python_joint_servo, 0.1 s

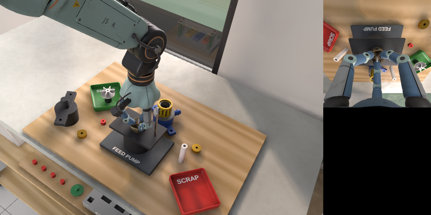R joints 21 20 100 5 50 -76, 445 -170 112, 1 0 -100, 61 79 0, 16, tips 0 -16 146, 14 8 146, -14 8 146. Torso joints 166. Camera -19 -392 689, 67 24 -71, 41 -91 9
arm.servo_j([0.361, 0.346, 1.740, 0.092, 0.869, -1.326])
arm.gripper.move(0.016)
arm.move_thumb(0.000, -0.016, 0.146)
arm.move_index(0.014, 0.008, 0.146)
arm.move_middle(-0.014, 0.008, 0.146)
torso.move(0.166)

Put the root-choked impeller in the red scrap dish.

arm.servo_j([0.362, 0.334, 1.735, 0.091, 0.886, -1.325])
arm.gripper.move(0.000)
arm.move_thumb(0.000, -0.009, 0.143)
arm.move_index(0.006, 0.003, 0.142)
arm.move_middle(-0.005, 0.003, 0.142)
